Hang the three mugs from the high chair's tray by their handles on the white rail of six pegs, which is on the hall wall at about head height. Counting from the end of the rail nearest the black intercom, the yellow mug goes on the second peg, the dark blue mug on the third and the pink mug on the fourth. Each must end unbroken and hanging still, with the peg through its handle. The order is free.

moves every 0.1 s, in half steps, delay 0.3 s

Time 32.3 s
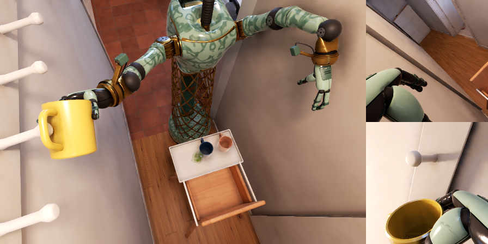C567 R452591288516445418401497483075t513494605i516586605m503579606e462657365 L606651340500600501468500595081t513510603i518411604m503410605e586635408

R493500504t503541499i500484503
R490502506
R490502506
R488502505
R490500506
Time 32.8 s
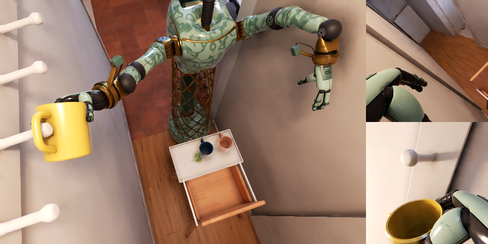C567 R449591287516445418402496483075t513495605i517586605m503579606e462656365 L606651340500600500468500595081t513510603i518411604m503410605e586635408

R492500506
R496500507
R498500506
R501504504
R503508505
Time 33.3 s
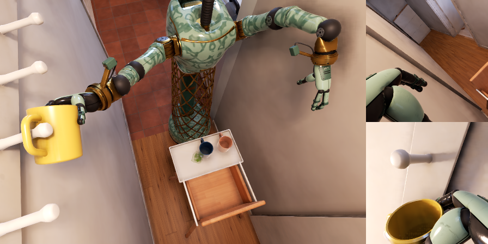C567 R445592286516445418401497483075t512495605i517586605m503579606e461656365 L606651340500600500468500595081t513510603i518411604m503410605e585635408

R503510505
R503508505
hold
hold
Rt504539500i500485503m500486499
